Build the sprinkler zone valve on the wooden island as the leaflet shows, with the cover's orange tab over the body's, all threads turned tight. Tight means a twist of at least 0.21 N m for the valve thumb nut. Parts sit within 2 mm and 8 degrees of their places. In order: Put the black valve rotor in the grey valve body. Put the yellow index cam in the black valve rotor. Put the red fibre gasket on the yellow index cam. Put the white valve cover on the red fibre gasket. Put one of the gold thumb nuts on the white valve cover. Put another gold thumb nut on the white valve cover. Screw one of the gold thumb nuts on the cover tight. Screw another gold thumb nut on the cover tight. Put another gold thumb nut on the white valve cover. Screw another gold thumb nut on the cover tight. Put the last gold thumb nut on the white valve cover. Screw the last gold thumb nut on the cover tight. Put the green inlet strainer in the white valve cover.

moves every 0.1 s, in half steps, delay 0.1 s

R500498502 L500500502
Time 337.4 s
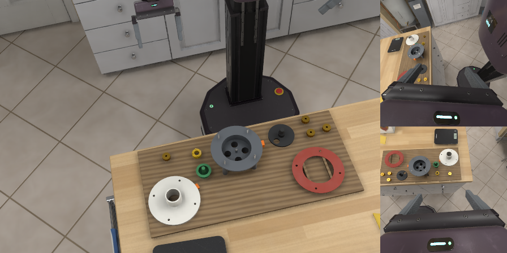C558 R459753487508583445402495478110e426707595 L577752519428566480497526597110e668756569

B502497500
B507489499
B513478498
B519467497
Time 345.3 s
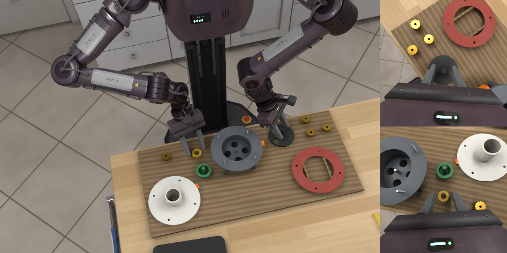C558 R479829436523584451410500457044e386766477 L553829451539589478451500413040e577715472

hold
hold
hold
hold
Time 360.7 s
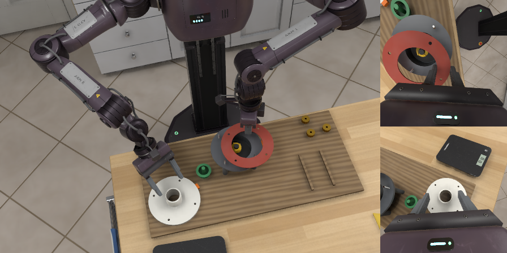C558 R460814397539580455424500435072e378745478 L522812447501600501514499599033e585715476

R507538493
R508516499
hold
hold
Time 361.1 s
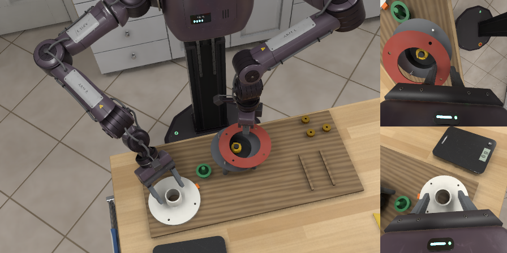C558 R461821395539580454423500436072e380749477 L522813447500600501514499599033e584715475

hold
hold
L502500502
R507498503 L504500501
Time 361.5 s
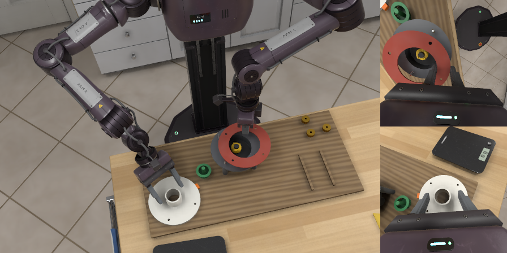C558 R460821395539580454423500436072e379748477 L521812447500600501514499599033e583715475

L505500503
L505500503
hold
R502498502
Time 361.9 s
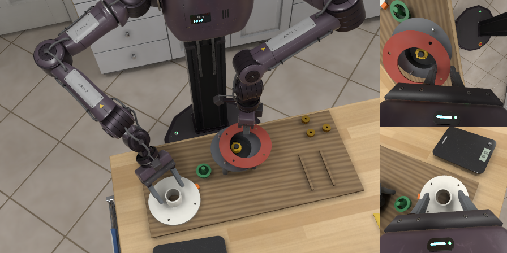C558 R461821395539580454423500436072e380749477 L522813447500600501514499599033e584715475

hold
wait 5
L495498505
L487500506
L477502509
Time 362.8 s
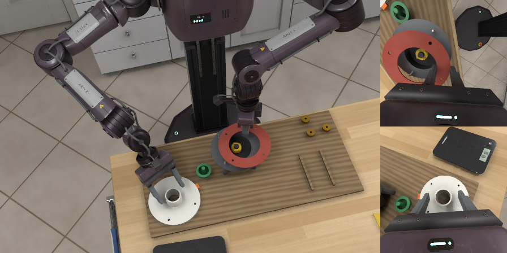C558 R461821395539580454423500436072e380749477 L520813447500600501514499599033e583715475

L469502511
L477504509
L489508506
L498506502498500502500
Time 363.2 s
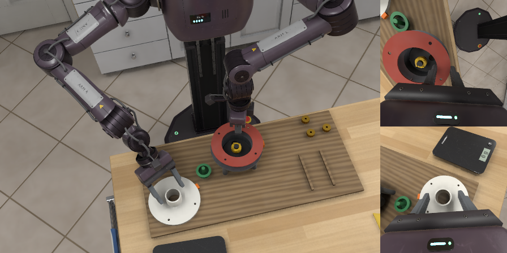C558 R461822395539580454423500436072e380749477 L515814448500600501514499599033e579717472

hold
R503496504
hold
L501498504
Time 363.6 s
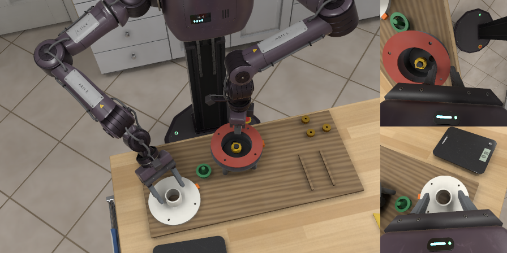C558 R461821395539580454423500436072e380749477 L515815448499600500514500599033e579717473

hold
L501498504
L501496504
hold
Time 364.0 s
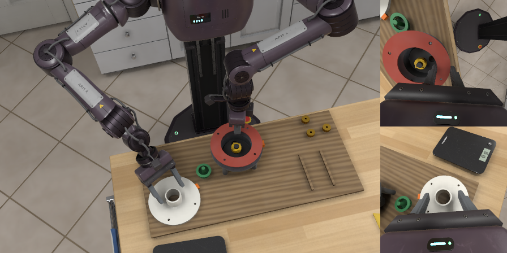C558 R461821395539580454423500436072e380749477 L515815449500600500514500599033e579717473

hold
hold
L502502502
L502504502
L502506502
